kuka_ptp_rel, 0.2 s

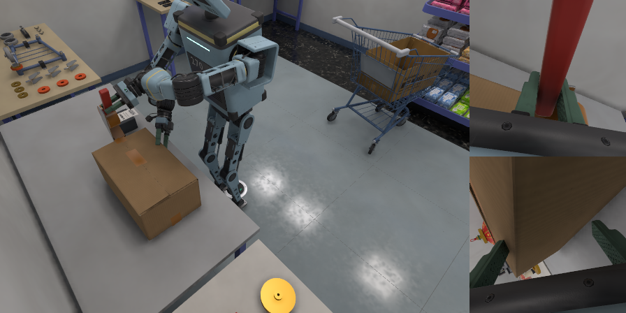R joints 45 22 -74 110 8 -52 130, 412 70 151, 58 59 -56, -38 -41 -83, 110. L joints 105 8 -108 102 17 -84 -57, 559 -37 381, 97 -7 -25, 0 -97 26, 23. Torso joints 515. Base. Camera 767 1032 1098, -44 -52 -73, -76 65 -1

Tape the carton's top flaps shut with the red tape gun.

R: PTP_REL {A1 0.16, A2 -0.02, A3 0.06, A4 0.24, A5 -0.05, A6 -0.26, A7 -0.03}
L: PTP_REL {A1 -0.71, A2 6.17, A3 0.04, A4 5.14, A5 -4.05, A6 1.93, A7 7.25}
L: GRIP(0.0)
SET_torso({t1 -0.9})
